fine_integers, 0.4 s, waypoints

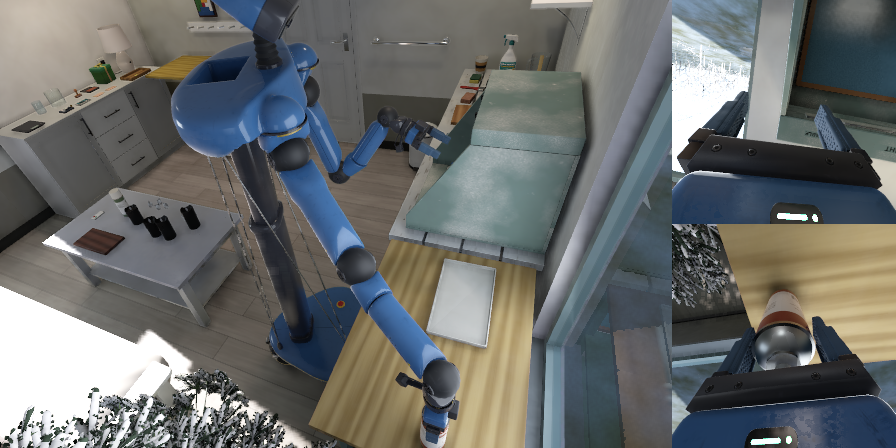R 424 -740 990, 0 0 -100, 33 94 0, 76. L 555 70 1274, 81 -46 -37, 49 87 0, 94. Base. Camera 309 -1113 1993, -11 74 -66, 99 4 -12
42352,-73970,98995,5258,30963,65,7583,55544,6987,127407,4996,18974,-3417,9400,0,0,0

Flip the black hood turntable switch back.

42353,-74017,99435,5324,31000,62,9400,55567,6977,127363,5077,18919,-3449,9400,9,15,3
